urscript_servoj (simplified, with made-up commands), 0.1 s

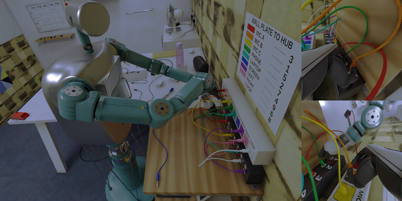R joints 72 -2 -70 57 53 -47 -52, 629 91 173, 64 -8 -77, -3 99 -12, 2, tips 19 34 107, 18 57 108, 6 45 63. L joints 52 23 -57 59 73 -37 -92, 633 140 29, 64 8 -77, 2 99 12, 2, tips 18 -35 107, 19 -58 108, 7 -45 62. Torso joints 355. Base. Camera 406 -685 778, -15 78 -60, 99 8 -15
right: servoj([1.2547, -0.0281, -1.2203, 0.9913, 0.9289, -0.8162, -0.9047])
right: rq_move(250)
right: set_thumb([0.019, 0.034, 0.107])
right: set_index([0.018, 0.057, 0.108])
right: set_middle([0.006, 0.045, 0.063])
left: servoj([0.9103, 0.3942, -0.9976, 1.0230, 1.2802, -0.6444, -1.6046])
left: rq_move(250)
left: set_thumb([0.018, -0.035, 0.107])
left: set_index([0.019, -0.058, 0.108])
left: set_middle([0.007, -0.045, 0.062])
set_torso([0.355])
set_base([0.000, 0.000, 0.0000])

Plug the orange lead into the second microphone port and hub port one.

right: servoj([1.2869, -0.0306, -1.2633, 0.9669, 0.9888, -0.8016, -0.9024])
right: rq_move(254)
right: set_thumb([0.019, 0.046, 0.101])
right: set_index([0.020, 0.046, 0.101])
left: servoj([0.9232, 0.3839, -0.9946, 0.9999, 1.2978, -0.6663, -1.6136])
left: rq_move(255)
left: set_thumb([0.019, -0.046, 0.101])
left: set_index([0.020, -0.047, 0.102])
left: set_middle([0.006, -0.045, 0.062])
